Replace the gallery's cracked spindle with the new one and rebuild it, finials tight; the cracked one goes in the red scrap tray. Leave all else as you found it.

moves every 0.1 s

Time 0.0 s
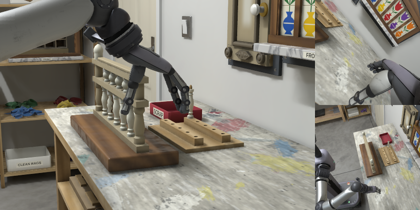C511 R502542453500600500596500527081t513490603i518589604m503590605r489590602e419519408

R500499501
hold
Ri501500500r500491501
Rm501500500r500464495
Ri502500500m502500500r502447472
Rr502458456
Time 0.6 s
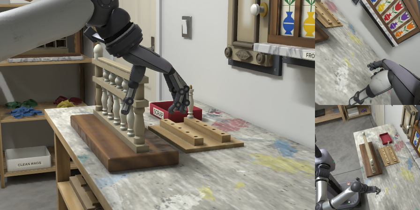C511 R502542453500600500596500527081t513490603i519589604m504590605r489552595e419519408

Rr502482464
Rr501497483
Rr500499494
Rr500500495
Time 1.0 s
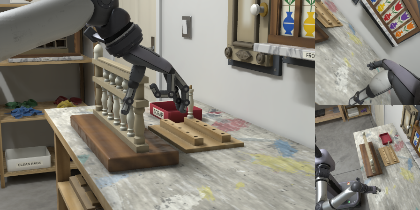C511 R502542453500600500596500527081t513489603i520589604m505590605r492533559e419519408

R499497501
R499490501e500491500
R499480501e500482500
R500471501e500474500
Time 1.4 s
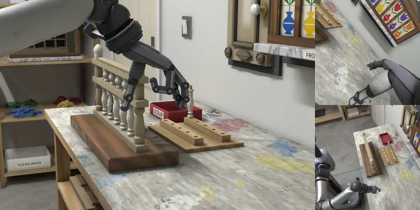C511 R502539453500600500596500527081t513489603i520589604m505590605r491534555e419517408

R499467501e501471500
R500467501e501471500
R500470501e500472500
R500476501e499474500
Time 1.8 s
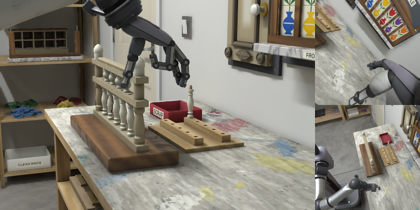C511 R502529453500600500596500527081t513489603i520589604m505590605r491534555e419508408

R499485501e498481499
hold
hold
hold
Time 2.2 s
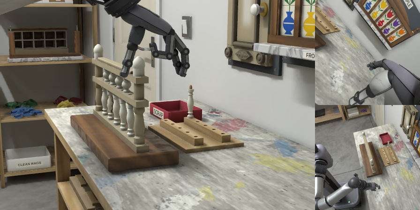C511 R502526453500600500596500527081t513489603i520589604m505590605r491534555e418503408

hold
R497494510512506490500t500503501i500495501m500497500
R493489518525512481500t500511501i500486501m500488500
R490486525535516472500t500512501i500486501m500488500
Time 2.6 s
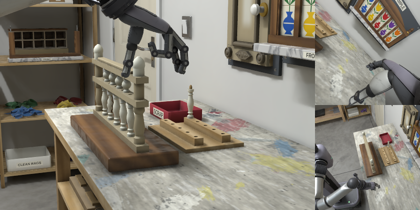C511 R501525455508599510597490522077t513493604i520582606m505585605r491534555e415506407

R488485528540518469500t500512500i500489500m500488500
R488486530541518468500t500511500i500491500m500488500
R489486532542516470500t500505500i500496500m500495500
R490485534543505477500t500506500i500497500m500495500
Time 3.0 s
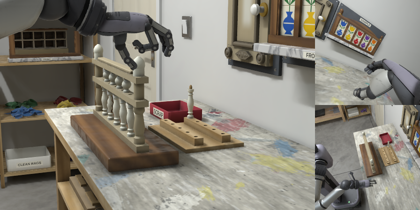C511 R499520465544578544589456490050t513507605i520569606m505571605r491534555e402520405

R491485534541492485500t500506500i500498500
R494487527532485491500t501521497i499490499m500490498r500500498
R496491519523486496500t500505499i500497499m500496499r500500501
R498493513515488498500t500495500i500502500m500501500r500500501
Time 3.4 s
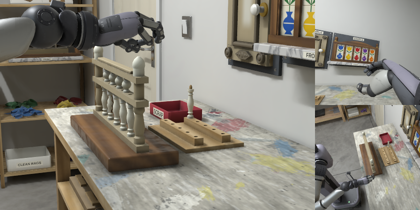C511 R497515474547550573584450480030t513521603i519563605m505564604r491534554e397525406

R499495511512490499500t499490501
R499495510510490499500
R500496510510491500500
R500497509509491500500e506486498
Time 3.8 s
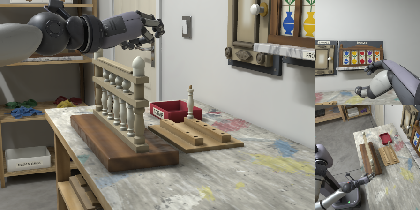C511 R496513478538540584586452483043t512511604i520567605m505567605r491534556e398521405

R500496510509491500500e507501501
R500494515511487504500
R499492524514481508500e521520507
R497490533516476513500e530514508
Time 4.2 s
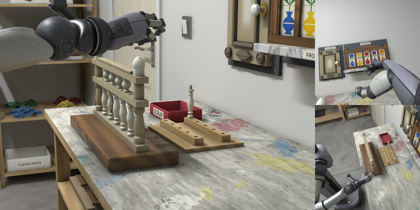C511 R496512482526531592590457489044t512511604i520567605m505567605r491534556e402523406

R496489541512473522500
R495488545504472532500
R495490546495473540500
R496492546488475544500e552406516
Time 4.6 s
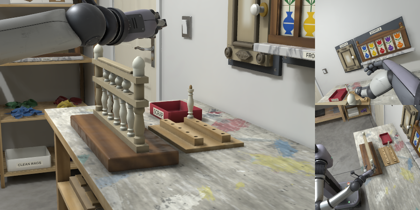C511 R493509495489525596598486515044t512511604i520567605m505567605r491534556e415513407

R496494547484476546500e554414529
R496495550483476546500e559434542
R495496552482477546500e561455550
R494496551482479545500e559474554
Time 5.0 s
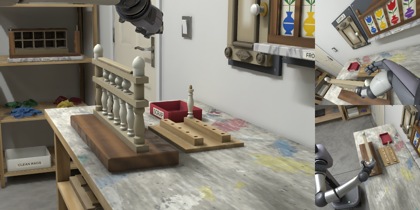C511 R491507509452527583585538537044t512511604i520567605m505567605r491534556e432488418

R492496546478495538500e541481543
R490496540473514527500e520474531
R489494535467529517500e501458525
R488492533465537512500e493443532
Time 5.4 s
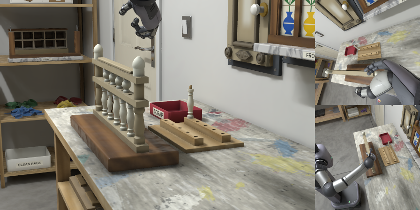C511 R489507522445530578566573518044t512511604i520567605m505567605r491534556e442480430

R489492533464540510500e489433546
R490493533463541509500
R491494533462541509500
R492493534462541509500
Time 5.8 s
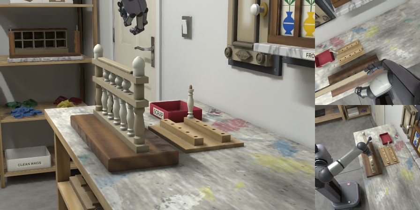C511 R486505532474558577553575461044t512511604i520567605m505567605r491534556e439459447

R491493535462541509500e494466595
R491494536462541509500e498484601
R491495538462540509500
R492495538463539509500
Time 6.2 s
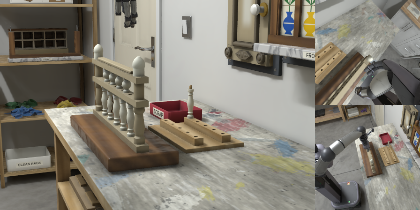C511 R485504542497585553518553417044t512511604i520567605m505567605r491534556e437451478

R492496531472529507500
R493497520484518504500
hold
hold
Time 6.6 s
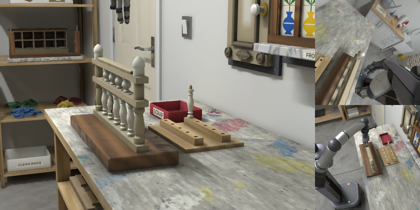C511 R483504549502595531493531405044t512511604i520567605m505567605r491534556e437457499

hold
R499500500
hold
B499506501
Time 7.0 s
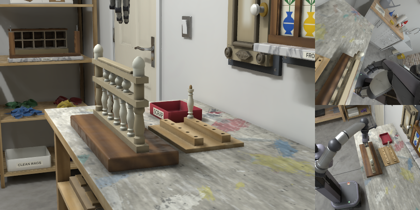C511 R483504549503595531492531405044t512511604i520567605m505567605r491534556e437457499

B498517504
B496531508
B494544511
B492554513
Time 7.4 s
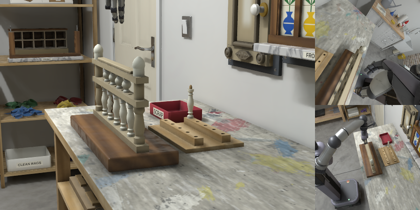C511 R478504561502595532494532405044t512511604i520567605m505567605r491534556e433457512

R497499503499500500500 B491560514
B491562515
B491561515
R500499499 B492555514
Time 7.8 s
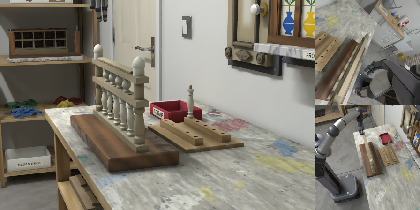C511 R464504591500595531498531405044t512511604i520567605m505567605r491534556e422457538

B493547511
B495536508
B497523505
hold
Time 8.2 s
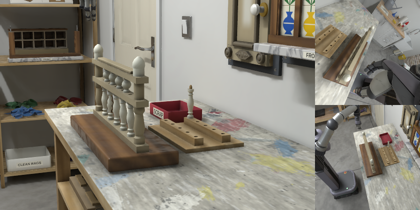C511 R455504608500595530500530405044t512511604i520567605m505567605r491534556e414457555

hold
R502502496t500501500i500499500m500499500 B500500500
R503515501
R504531508
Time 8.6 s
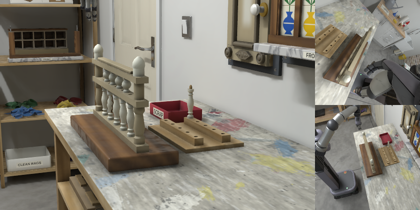C511 R456504607499595531500531405043t512511604i520567605m505567605r491534556e414458555

R506543509
R508548505500501500500
R507548502
R503545501e514515500
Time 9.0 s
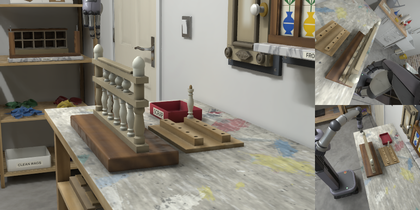C511 R458519610499595531500531405042t512512604i520567605m505566605r491534556e418462557

R500538501e513513498
R499530501
R499518500
R499509500
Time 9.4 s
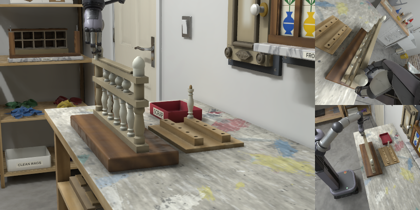C511 R458530611500595531500531405042t512512604i520567605m505566605r491534556e421466557

hold
hold
hold
Ri501501500
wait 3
R499499500
hold
Ri500502500
hold
hold
R499499500500499500500t500505500i500495500m500496500
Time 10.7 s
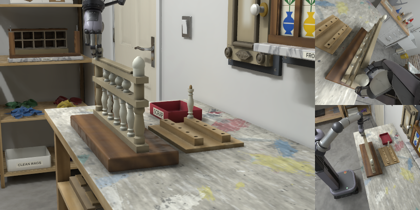C511 R458531611500595531500531405042t512512604i520567605m505566605r491534556e421466557

hold
R500499500500498500500t500505500i500495500m500495500
R500499500500497500500t500504500i500495500m500496500
R500499500500496500500t500504500i500495500m500496500
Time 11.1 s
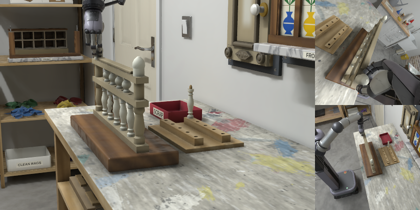C511 R458530611499595531501531405031t512517605i520561605m505561605r491534556e421466557

R499499500500495500500t500499500i500495500m500496500
R499499499500492499500i500494500m500496500
R500499499500487499500i500494500m500496500
R500499500500477500500i500494500m500496500
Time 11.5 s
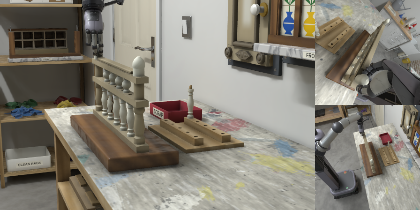C511 R458530611497595531509531405027t512516605i520554606m505556605r491534556e421465556

R500499500500468500500i500499500m500496500
R501499501500461500500m500496500
R501499502500459500500t500502500i499498499m501500500
R500499502500469500500t501512498i499492498m500497498r500500499
